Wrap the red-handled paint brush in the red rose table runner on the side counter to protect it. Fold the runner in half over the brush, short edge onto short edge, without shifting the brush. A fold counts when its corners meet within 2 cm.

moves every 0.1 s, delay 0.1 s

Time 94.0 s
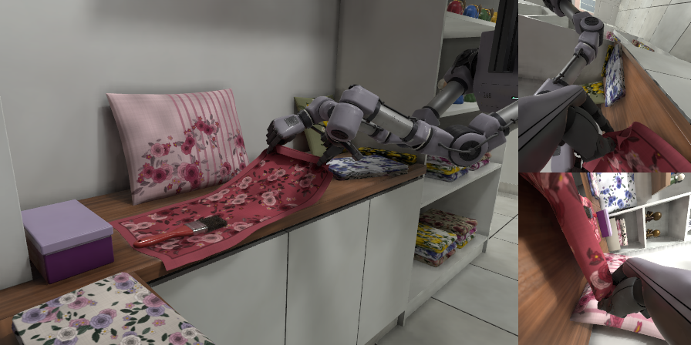C516 R510571559443575535432482428000t514543624i521555625m505545563r488543556l472540551e629558565 L549570522457574551439518423003t514475624i520460621m505455563r488457555l472460551e630552488

B502501500
R500500500 L500500500 B506505500
B513511500
B521518500
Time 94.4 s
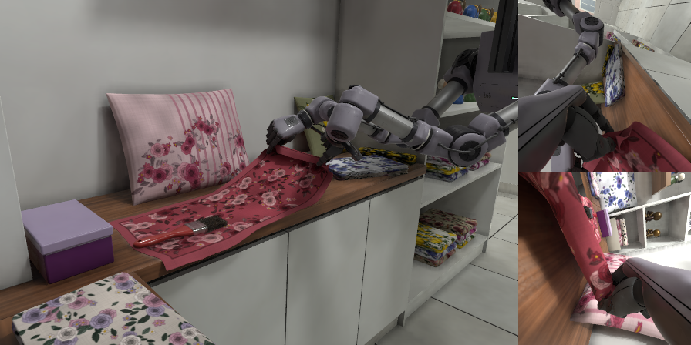C516 R509571559444575535432483428000t514543624i521555625m505545563r488543556l472540551e628558564 L549571521457574551439518423003t514475624i520460621m505455563r488457555l472460551e629552487

B529524500
B536530500
B541534499
B545538499
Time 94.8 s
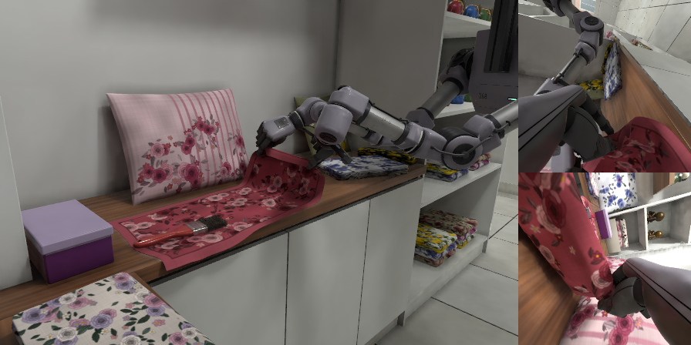C516 R500571548443575535432482428000t514543624i521555625m505545563r488543556l472540551e619558554 L539570511457574551439518423002t514475624i520460621m505455563r488457555l472460551e619552477

B549540499
B553543500
B554545500
B556548500
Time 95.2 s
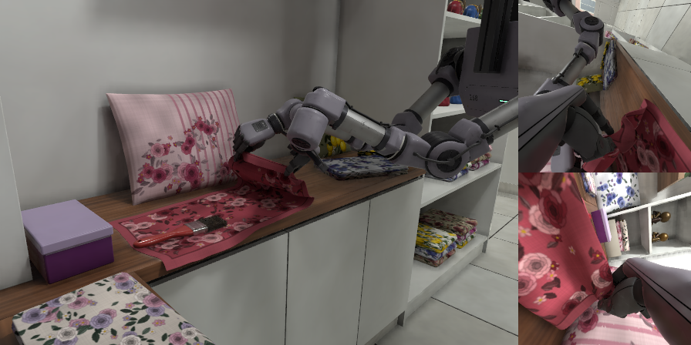C516 R481571530444575535432482429000t514543624i521555625m505545563r488543556l472540551e601558536 L520571493457574551439518423002t514475624i520460621m505455563r488457555l472460551e601552458

B557548499
B556546499
B554545500
B551543500
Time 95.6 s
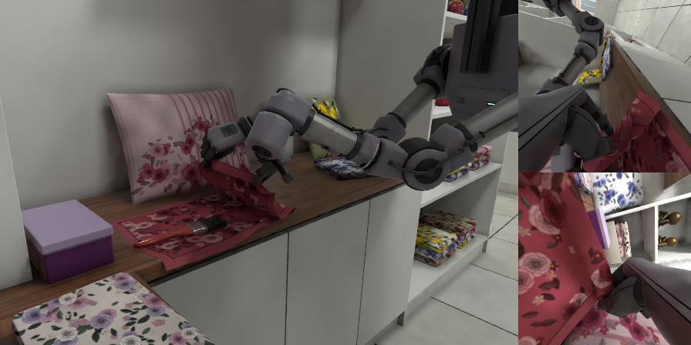C516 R460571508444575535432482429000t514543624i521555625m505545563r488543556l472540551e580558514 L499570471457574551439518423002t514475624i520460621m505455563r488457555l472460551e580552437

B549540500
B544536499
B538531500
B531526500
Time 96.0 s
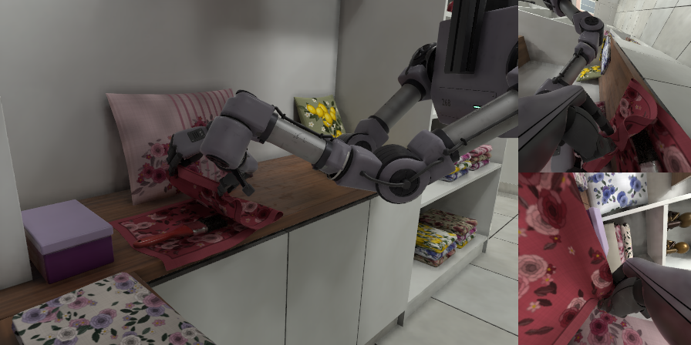C516 R442571489444575535432482429000t514543624i521555625m505545563r488543556l472540551e561558495 L481570452457574551439518423002t514475624i520460621m505455563r488457555l472460551e562552418

B524520500
B517515499
B511509500
hold
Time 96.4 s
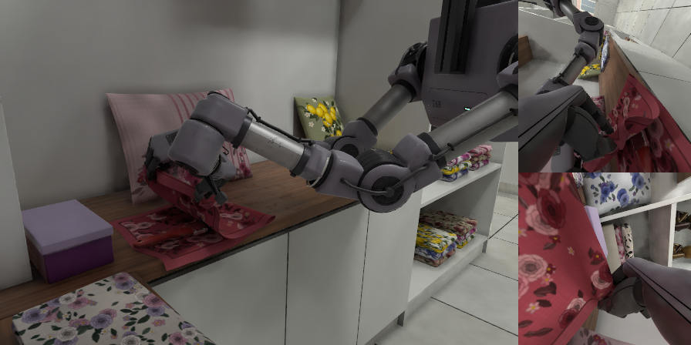C516 R432571480444575535432482429000t514543624i521555625m505545563r488543556l472540551e552558485 L471570442457574551438518423002t514475624i520460621m505455563r488457555l472460551e552552408

hold
hold
hold
hold
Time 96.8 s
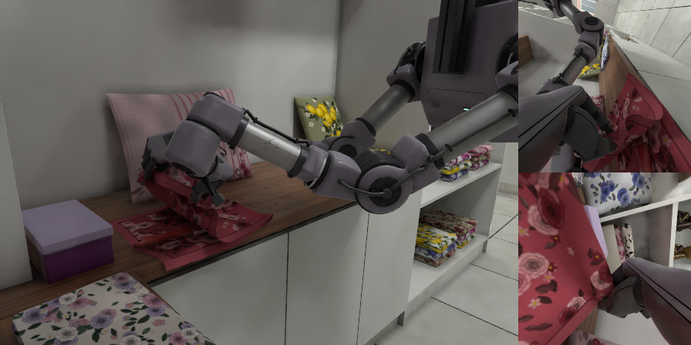C516 R432571479444575535432483429000t514543624i521555625m505545563r488543556l472540551e551558484 L471571442457574551439518423002t514475624i520460621m505455563r488457555l472460551e551552407

hold
hold
hold
L500500500
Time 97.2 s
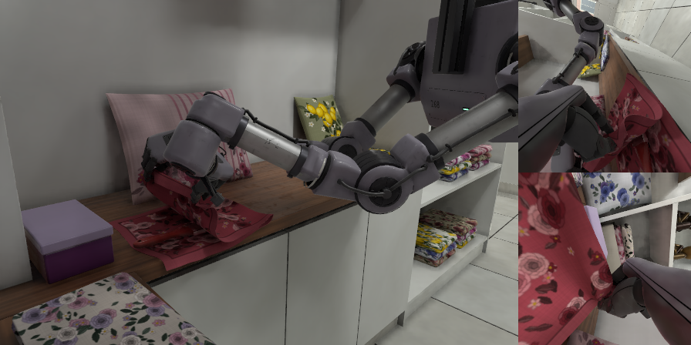C516 R431571479444575535432482429000t514543624i521555625m505545563r488543556l472540551e551558484 L470570442457574551439518423002t514475624i520460621m505455563r488457555l472460551e551552407

hold
R498500499 L497500497
R496502496 L493501492500499500500
R493504493 L489504487500498500500
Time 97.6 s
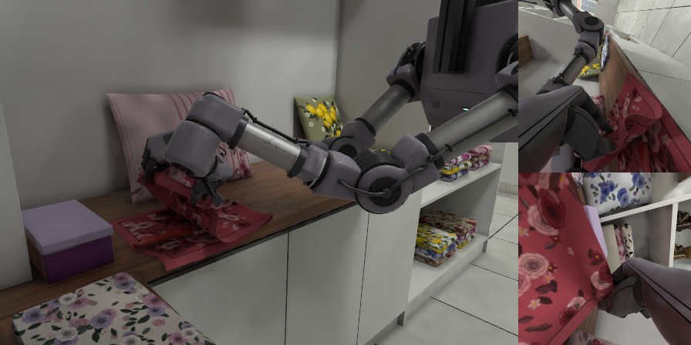C516 R431571479444575535432482429000t514543624i521555625m505545563r488543556l472540551e550558484 L470571441457574551439518423002t514475624i520460621m505455563r488457555l472460551e551551407

R492508492 L488508485500497500500t502495499i500503499
R491514492 L489514486500497500500t502493499i500504498
R491520493 L490520488500497500500t502491498i500506496
R491524493 L491524490500497500500t501490497i499509495
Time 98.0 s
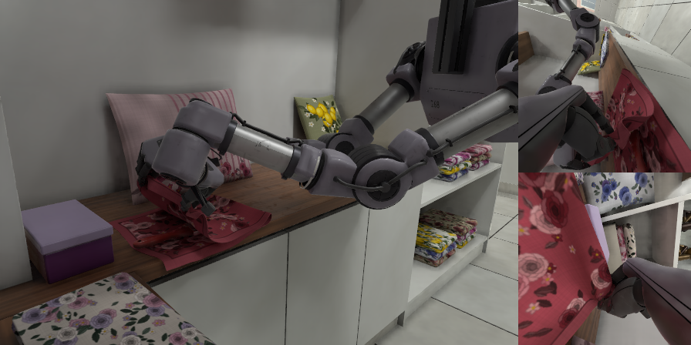C516 R428574476444575535432482429000t514543624i521555625m505545563r488543556l472540551e549555484 L465574436456574550441518421002t514475624i520459622m505455563r488457555l472460551e548548403

R492525494 L493525491500496500500t502488497i499511494
R492526495 L494526492499496500500t502487497i499513493
R494524496 L495525493499496500500
R494521496 L496521495500497500500
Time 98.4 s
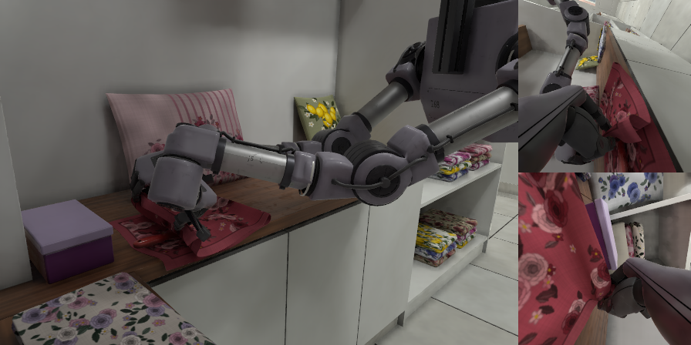C516 R425584473444575535432483429000t514543624i521555625m505545563r488543556l472540551e546553484 L462584433454574548445518419001t514474623i520460622m505455563r488457555l472460551e547546401

R495516497 L497517495500497501500
R496513498 L497513496
R498511500 L499510498499499500500
R500509501 L500506499
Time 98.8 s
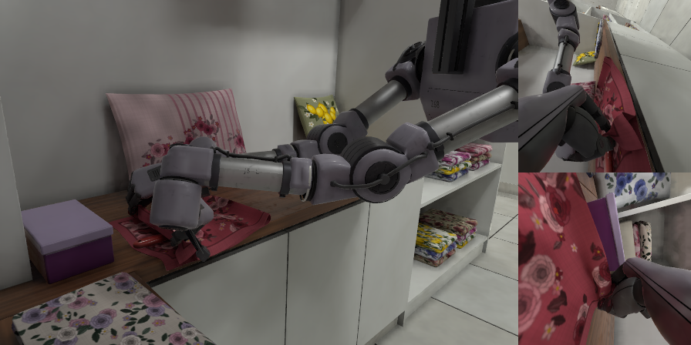C516 R423591471443575535432482429000t513543624i521556625m505545563r488543556l472540551e544550485 L460591431451574547448518417001t514473623i520460622m505455563r488457555l472460551e546544400

hold
hold
hold
R505497505 L502494501
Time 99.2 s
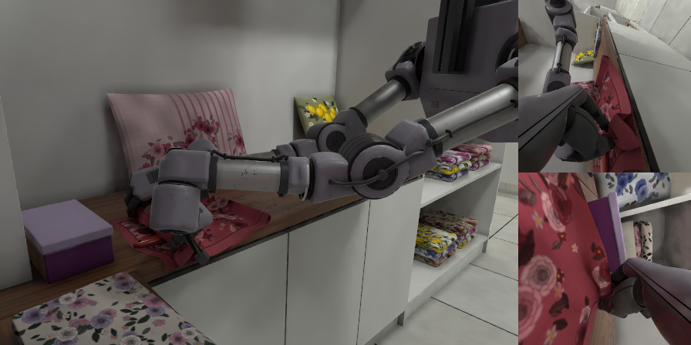C516 R422591470443574535432482429000t512543624i521556625m505546563r488543556l472540551e543549485 L460592431451574546448518416001t514473623i520460622m505455563r488457555l472460551e545543399

R508488508 L504486502500501500500
R512478512500499499500 L507477505500502500500
R515471515500498500500 L508471507500503500500
R517466518500498500500 L508466509500504500500
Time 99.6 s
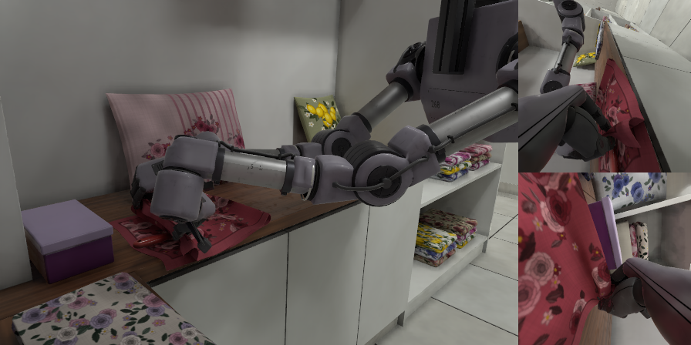C516 R426585474443575534433482428000t513543624i521556625m505546563r488543556l472540551e547554485 L461586432452574547446517417001t514473623i520460622m505455563r488457555l472460551e547546400

R519467519500498500500 L510466511500504499500
R518472519500497500500 L512471512500504499500
R517478517 L512478512501503500500
R511486512 L508487508501502500500
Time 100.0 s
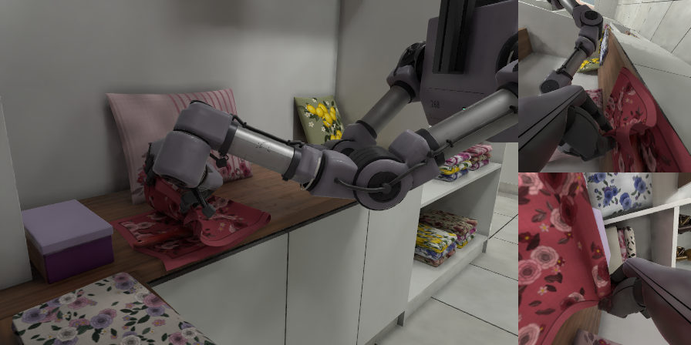C516 R433573481442575532436482426000t513543624i521556625m505546563r488543556l472540551e552560486 L466573437455575549442517420001t514473623i520460622m505455563r488457555l472460551e549549403

hold
L500499499
hold
hold
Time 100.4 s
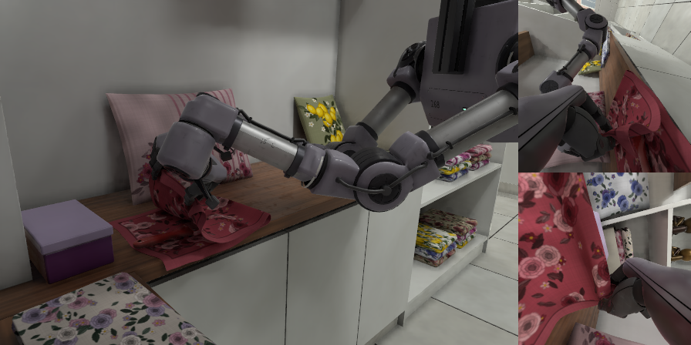C516 R435571482442575532436482426000t513543624i521556625m505546563r488543556l472540551e553562487 L467570438455574550441518421001t514473623i520460622m505455563r488457555l472460551e549550405

hold
B498498500
B492494500
B485487500
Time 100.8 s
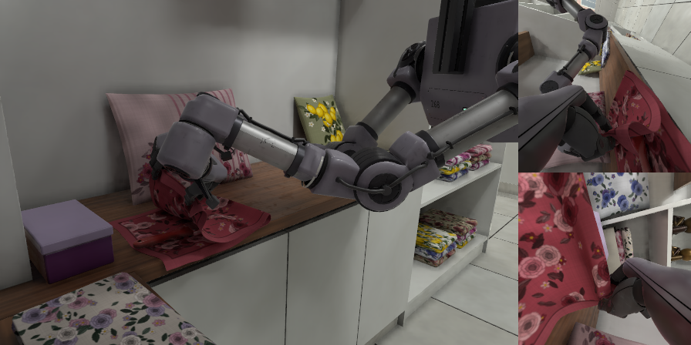C516 R435571483442575532436482426000t513543624i521556625m505546563r488543556l472540551e553562487 L467570438456574550441518421001t514473623i520460622m505455563r488457555l472460551e550550405

B476480500
B469474500
R502501503 B463469500
B458464500
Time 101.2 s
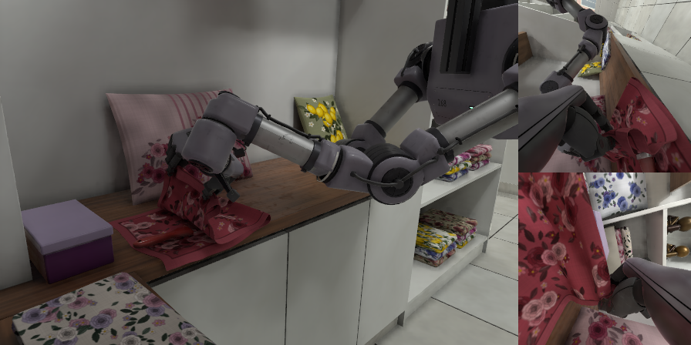C516 R445571492442575532436482426000t513543624i521556625m505546563r488543556l472540551e561562495 L477570448456574550441518421001t514473623i520460622m505455563r488457555l472460551e558550413

B453460500
B449456500
B447455500
B445453500
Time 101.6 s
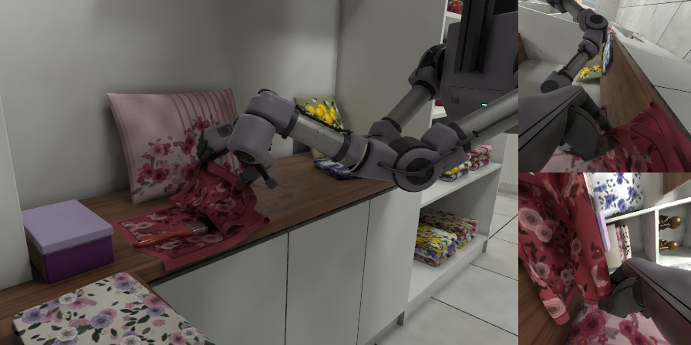C516 R463571511442575532436482426000t513543624i521556625m505546563r488543556l472540551e578562513 L495570467456574550441518421001t514473623i520460622m505455563r488457555l472460551e575550431

R500500501500499500500 B444453500
B445454500
B447456500
B451459500
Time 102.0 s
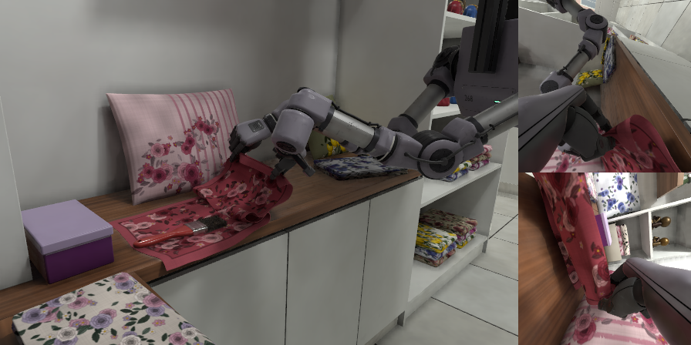C516 R484571533442575532436482425000t513543624i521556625m505546563r488543556l472540551e599562535 L516570489456574550441518421001t514473623i520460622m505455563r488457555l472460551e595550452

B456463500
B461466500
R499499500 B467471500
B474478500
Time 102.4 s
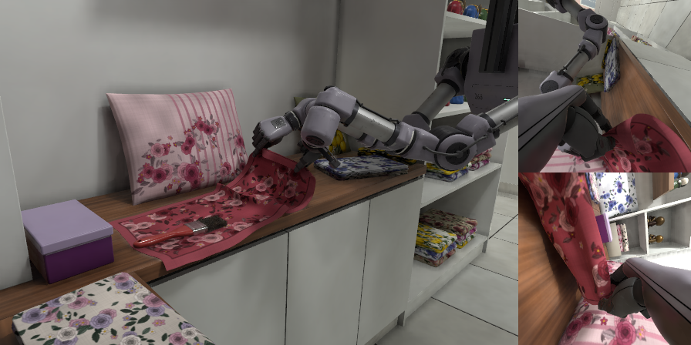C516 R500571550442575532436482425000t513543624i521556625m505546563r488543556l472540551e616562553 L532571505456574550441518421001t514473623i520460622m505455563r488457555l472460551e612550470

B481484500
B489491500
hold
hold
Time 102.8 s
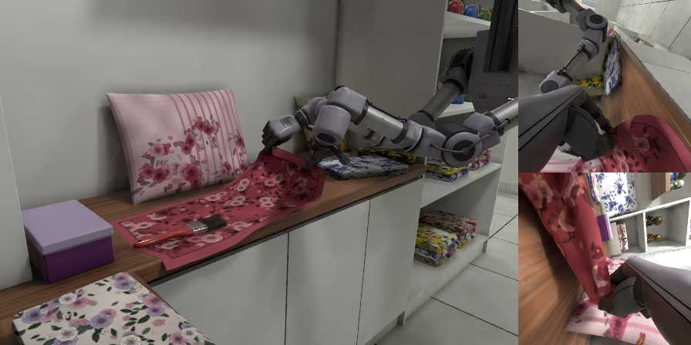C516 R506571556442575532436482425000t513543624i521556625m505546563r488543556l472540551e624562561 L538571512456574550441518421001t514473623i520460622m505455563r488457555l472460551e620550478

hold
hold
hold
hold
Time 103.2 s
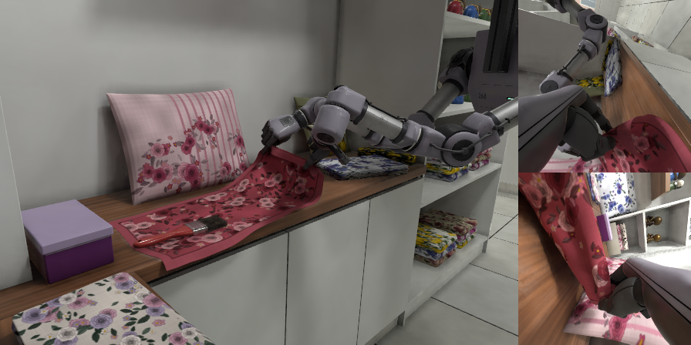C516 R506571556442575532436482425000t513543624i521556625m505546563r488543556l472540551e624562560 L538571511456574550441518421001t514473623i520460622m505455563r488457555l472460551e620550478

hold
R500500500
R500500500 L500500500
B501501500
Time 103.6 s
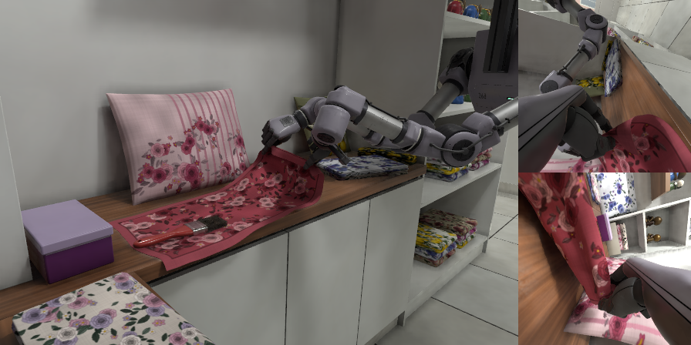C516 R506571556442575532436482425000t513543624i521556625m505546563r488543556l472540551e624562561 L538571512456574550441518421001t514473623i520460622m505455563r488457555l472460551e620550478

B506505500
B513511500
B521518500
B529524500
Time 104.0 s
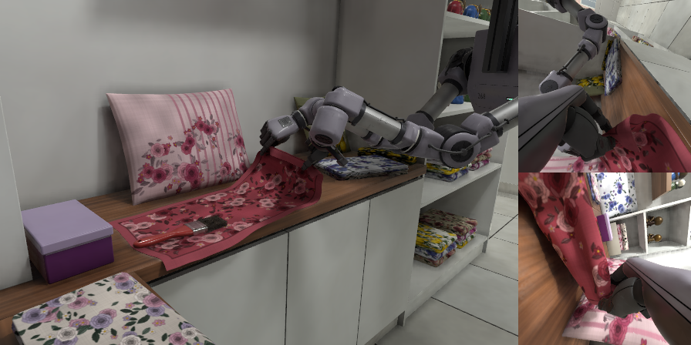C516 R503571553442575532436482425000t513543624i521556625m505546563r488543556l472540551e622562558 L535571509456574550441518421001t514473623i520460622m505455563r488457555l472460551e618550476

B536529500
Lt502489497i499510494 B543535500
Lt502492498i499508496 B547539500
Lt502490498i499509495 B551542500
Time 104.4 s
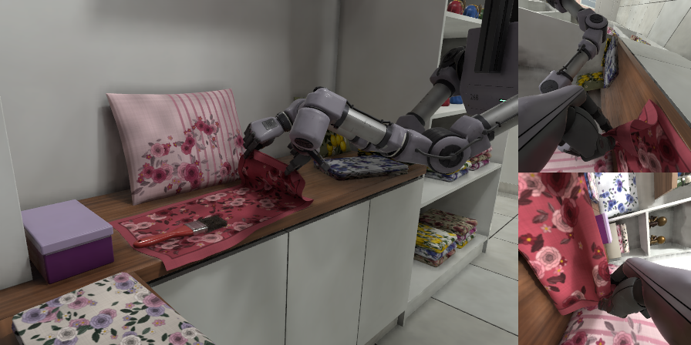C516 R489571539442575532436482425000t513543624i521556625m505546563r488543556l472540551e609562546 L521571495456574550441518421001t514473623i520459622m505455563r488457555l472460551e605550463

Lt502488497i499512494 B553544500
Lt502492498i499507496 B555546500
Lt502496499i500504498 B555546500
Lt502493498i500506497 B556546500
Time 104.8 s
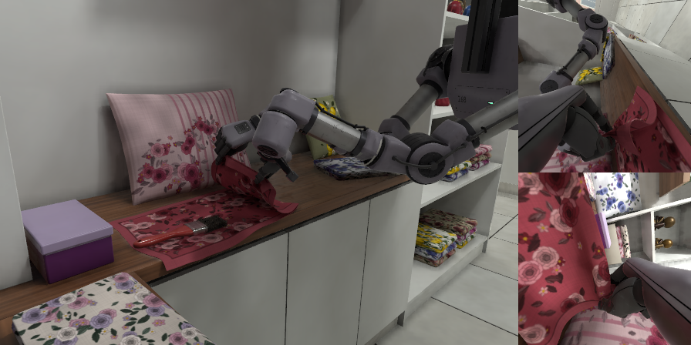C516 R469571518442575532436482425000t513543624i521556625m505546563r488543556l472540551e590562525 L501571474456574550441518421001t514474623i520460622m505455563r488457555l472460551e586550443

Lt502491498i499508496 B552543500
Lt502492498 B549541500
Lt502497500i500502499 B546538500
Lt502495499i500504498 B540533500
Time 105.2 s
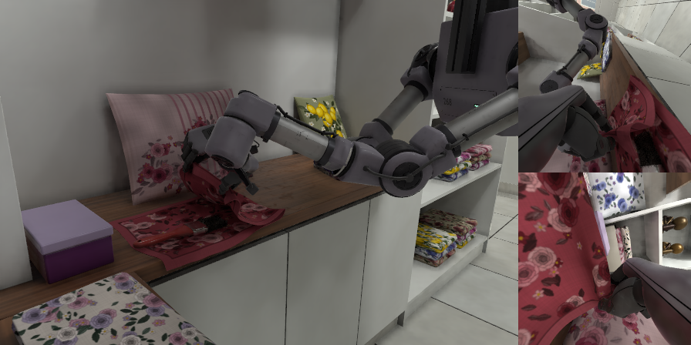C516 R449571498442575532436482425000t513543624i521556625m505546563r488543556l472540551e569562505 L481571454456574550441518421001t514474623i520460622m505455563r488457555l472460551e566550422

Lt502496499i500503498 B534528500
Lt502496499i500502499 B527522500
Li500503499 B519516500
Lt502493499i500504498 B511510500
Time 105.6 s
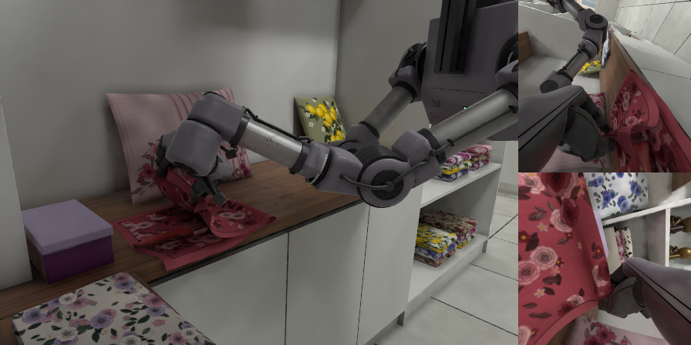C516 R437571486442575532436482425000t513543624i521556625m505546563r488543556l472540551e556562492 L469570441456574550441518421002t514475624i520461621m505455563r488457555l472460551e552550409

Lt502491498i499506496
Lt502490498i499509495
Lt502495499i500505498
Lt502497499i500504498
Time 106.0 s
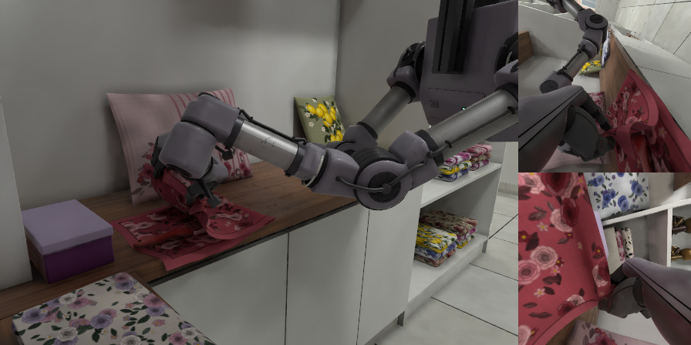C516 R436571484442575532436482425000t513543624i521556625m505546563r488543556l472540551e554562489 L468571440456574550441518421001t514473623i520459622m505455563r488457555l472460551e550550406

Lt502495499i500506497
Lt502497500i500503499
Li500504498
Li500503499
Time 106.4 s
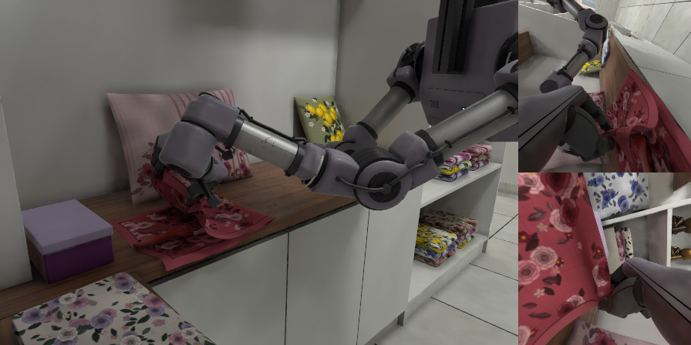C516 R436571484442575532436482425000t513543624i521556625m505546563r488543556l472540551e554562489 L467571440456574550441518421002t514474623i520459622m505455563r488457555l472460551e550550406

hold
hold
R500500500 L500500500
hold
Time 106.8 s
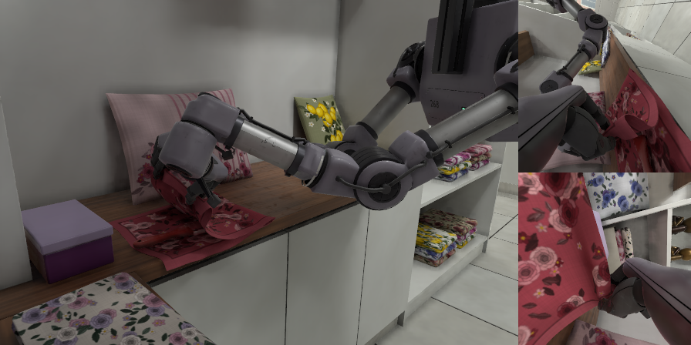C516 R436571484442575532436482425000t513543624i521556625m505546563r488543556l472540551e554562489 L467571440456574550441518421002t515474624i520458622m505455563r488457555l472460551e550550406

R500501500 L500501500
R501505501 L499504499500499500500
R501510502 L499509499500498500500
R501515502 L498515497500497500500
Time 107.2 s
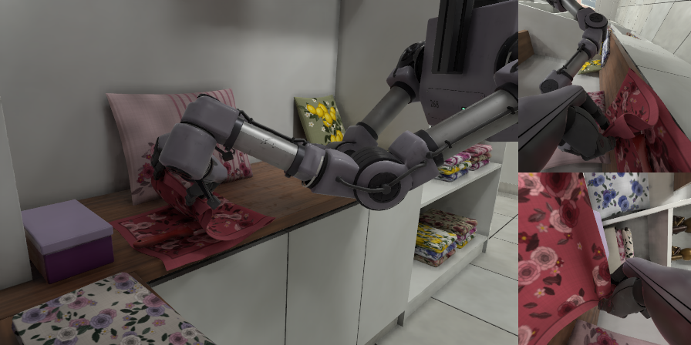C516 R436572484442575532436482425000t513543624i521556625m505546563r488543556l472540551e554562489 L467572440455574550442518421002t515474624i520458622m505455563r488457555l472460551e550550406

R500518501 L497518496
R499521499 L495521493500497500500t501496499i500505498
R496521497 L493522491499497500500t501494499i499507497
R494521494 L492524490499496500500t501493498i499509496
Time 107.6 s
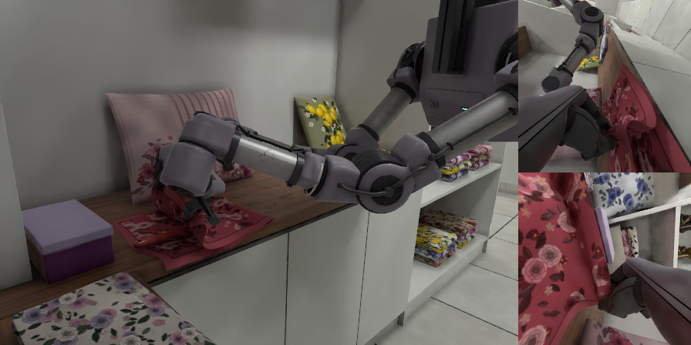C516 R436580484442575532436482425000t513543624i521556625m505546563r488543556l472540551e556564490 L465579438453574548445518419002t514473624i520458622m505455563r488457555l472460551e551551405

R491519492 L491522490500496500500t502491498i499510495
R490516490 L491519489500496500500t502489497i499511494
R490515490 L492517489500497500500t503487496i499512493
R491512491 L493513491499497500500
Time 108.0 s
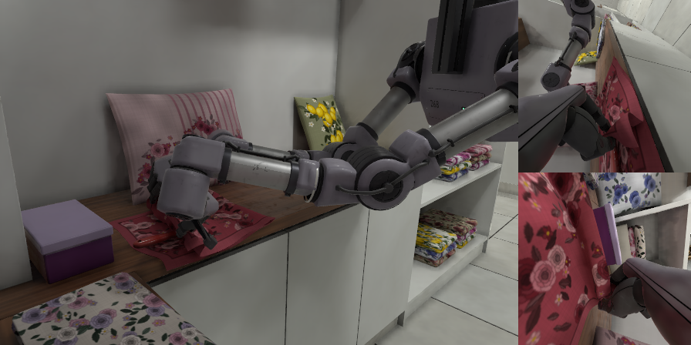C516 R432587481442575532436482425000t513543624i521556625m505546563r488543556l472540551e554563489 L462588434451574546449518416001t514473624i520460622m505455563r488457555l472460551e549549403

R493509494 L495511494499497500500
R495506497 L497507496
R497504498 L499505497
L500503498
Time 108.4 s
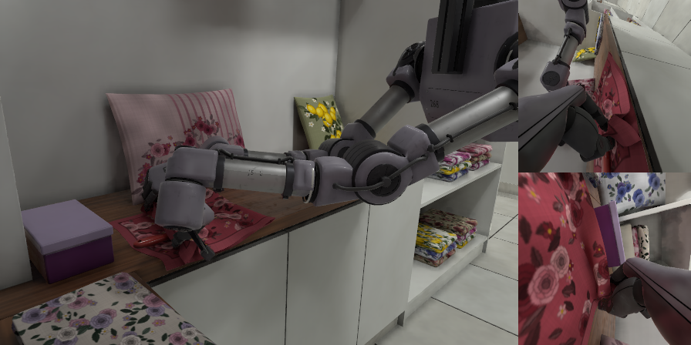C516 R430591478442575532436482425000t513544624i521556625m505546563r488543556l472540551e552560489 L460592432450574544451518415001t514473623i520459622m505455563r488457555l472460551e547546402

hold
hold
hold
Rt503506497i499493497m500499500r500499501 L499500497t502489497i499509495m500500501r500500501l500500501
Rt502493500i500504500m500498504r500498504l500498503 L497500495t502495499i500494501m500501505r500502505l500502504
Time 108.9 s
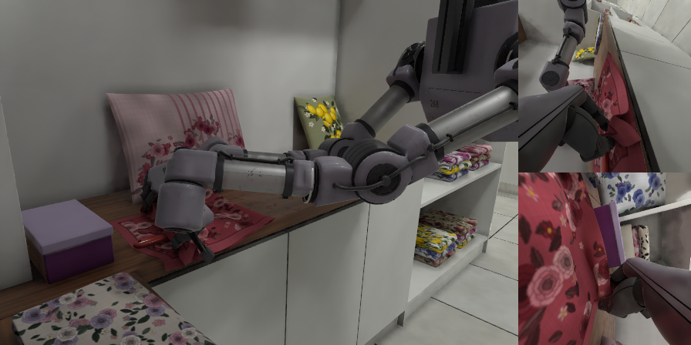C516 R430591478442575532436482425000t513544624i521556625m505546563r488543556l472540551e552560488 L460592432450574544451518415001t514473623i520459622m505455563r488457555l472460551e547546401

R499501500t502479501i501516501m500497508r500499506l501497506 L497500495t502501501i502479504m500499507r500501505l501503507
R498501500t502474501i502520501m500499507r500498508l500499505 L498500496t502505502i502475504m500501509r500503507l500501506
R498500498t501479500i502517500m500500507r500499507l500499505 L499500497i502476502m500501507r500501507l500501505
R498499498i501508499r500499504l500500503 L498500497i501487500r500501505
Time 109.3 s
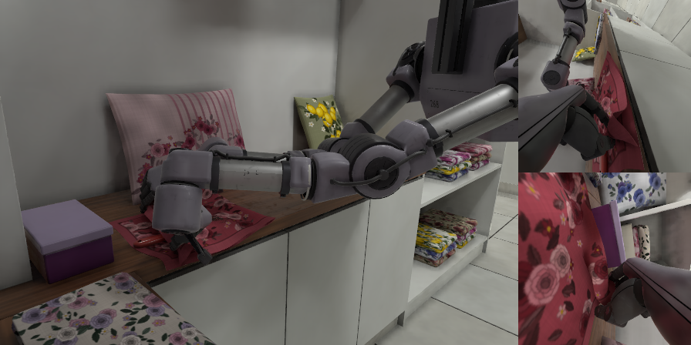C516 R429591478442575532436482425014t515527625i522569626m505543570r488541562l473538556e551559489 L459593431450575544451518414009t515473624i521442625m505455570r488459561l473462557e546543400

R498499497i500502500 L498500497t500501500i501495500
R497499497t500499500l500500501 L498500497
R498499497 L498501497
R498499497
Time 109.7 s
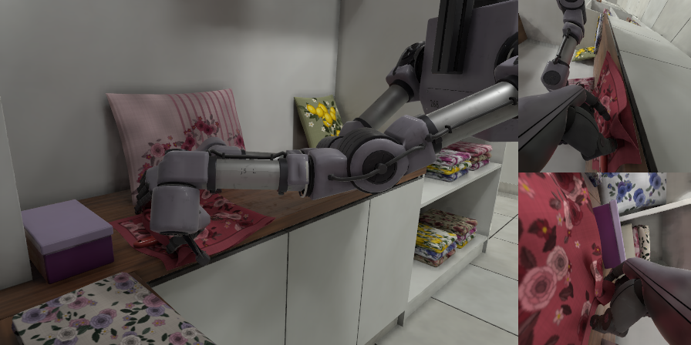C516 R428591477442575532436482425028t515516624i523576626m505543574r489540566l473538559e550558488 L458593429450575544451518414018t515477625i523430626m505457574r489460566l473462559e544540400

R498500497 L498500497
R498500497 L499500497
R498499497 L499500497
R498498497 L500501498
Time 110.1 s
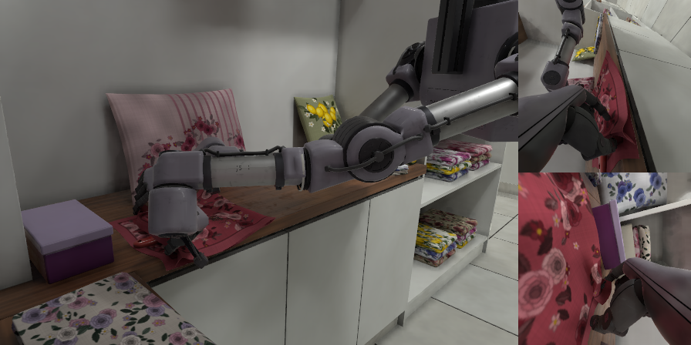C516 R428591476442575532436482425028t515516624i523576626m505543574r489540566l473538559e549557488 L457593428450575544451518414018t515477625i523430626m505457574r489460566l473462559e542535399

R498499498
R498500498
R498500498 L500500500
R498499497 Le504508500
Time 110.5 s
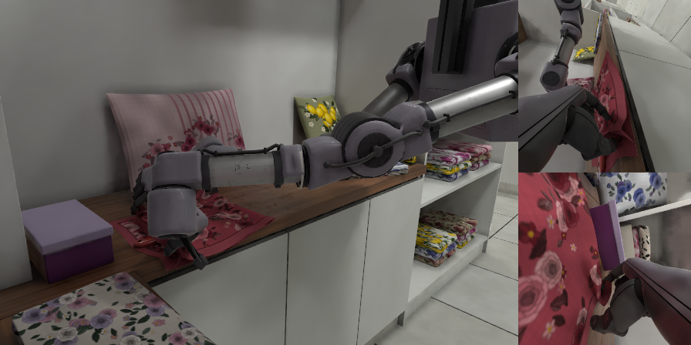C516 R427591475442575532436482425028t515516624i523576626m505543574r489540566l473538559e548556487 L457593428450575544451518414018t515477625i523430626m505457574r489460566l473462559e542534398

Le504508500
Le503505500
L500499500e502498500
hold
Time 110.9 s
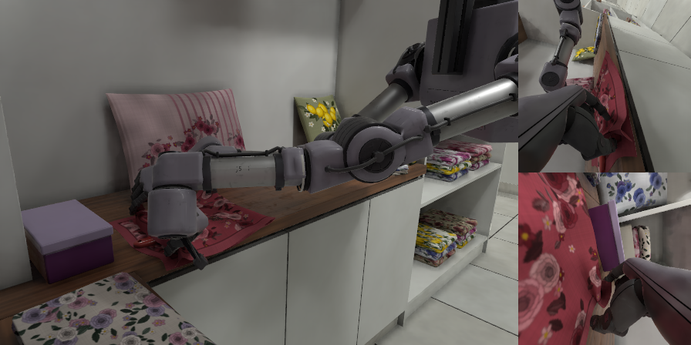C516 R426590474442575532436482425028t515516624i523576626m505543574r489540566l473538559e548555487 L458593428450575544451518414018t515477625i523430626m505457574r489460566l473462559e542536398

hold
R499498499 L499496501
R497496497 L500491502
R495493495 L500487502
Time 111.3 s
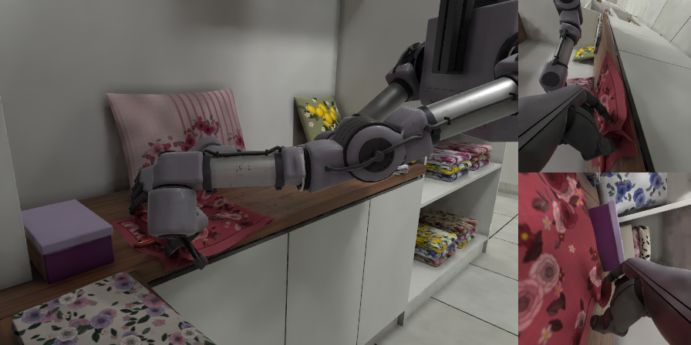C516 R426590474442575532436482425028t515516624i523576626m505543574r489540566l473538559e548555487 L457593428450575544451518414018t515477625i523430626m505457574r489460566l473462559e542535398

R494494494 L502487502
R495497493 L502488502
R495498494 L502492501
R497499497 L501496501
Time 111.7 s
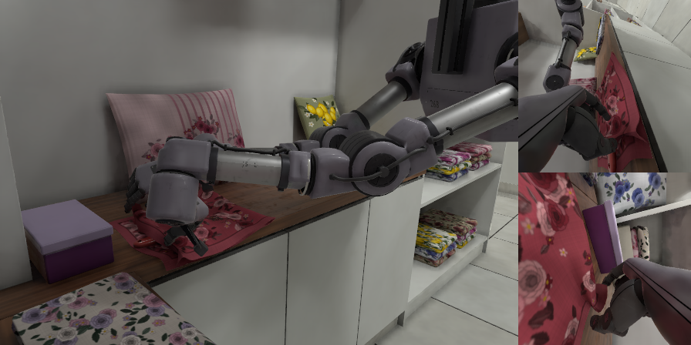C516 R424588472442575532436482425028t515516624i523576626m505543574r489540566l473538559e545551486 L458587428450575544451517414018t515477625i523430626m505457574r489460566l473462559e545542399

hold
hold
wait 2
B501501500
B503503500
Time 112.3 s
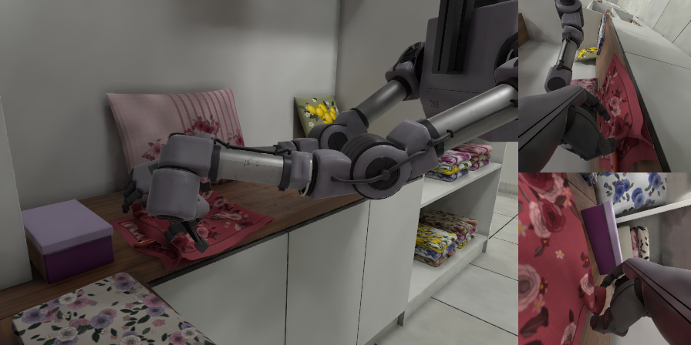C516 R423588471442575532436482425028t515516624i523576626m505543574r489540566l473538559e544550486 L458586429450575544451518414018t515477625i523430626m505457574r489460566l473462559e546543400

hold
hold
R500500500 B501500500
hold
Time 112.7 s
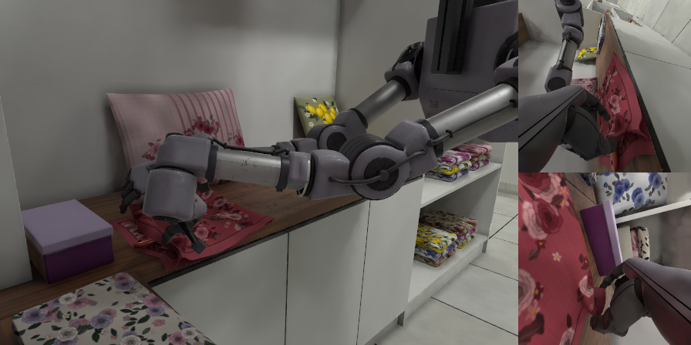C516 R422588470442575532436482425028t515516624i523576626m505543574r489540566l473538559e544550485 L457586427450575544451518414018t515477625i523430626m505457574r489460566l473462559e545543399

B501501500
B501502500
hold
B502502500
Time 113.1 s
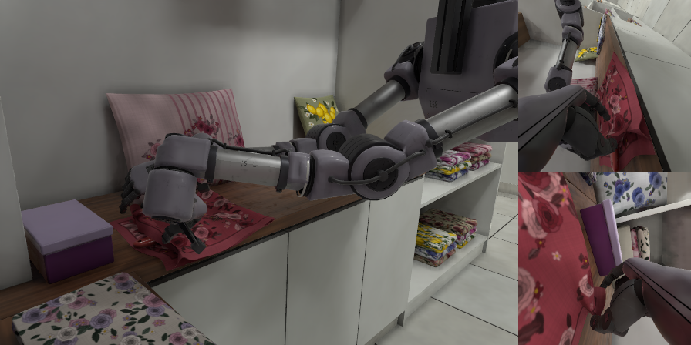C516 R422588470442575532436482425028t515516624i523576626m505543574r489540566l473538559e543550485 L457586427450575544451518414018t515477625i523430626m505457574r489460566l473462559e545543398

B502502500
L500500500 B503502500
B503502500
B503503500
